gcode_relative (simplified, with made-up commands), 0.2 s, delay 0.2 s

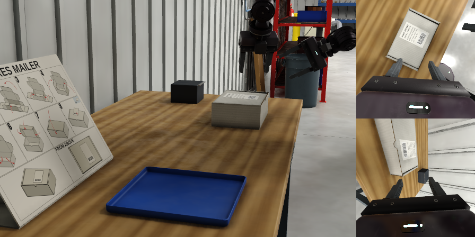R 414 -227 179, 87 17 -47, 46 9 88, 70. L 466 -20 192, 22 -36 -91, -85 -52 0, 70. Base. Camera -24 1467 400, 44 -87 -23, -89 -45 0

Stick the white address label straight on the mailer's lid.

T1 G91 G1 X0.4 Y-0.6 Z-0.3
T2 G91 G1 X0.1 Y-0.5 Z-0.2
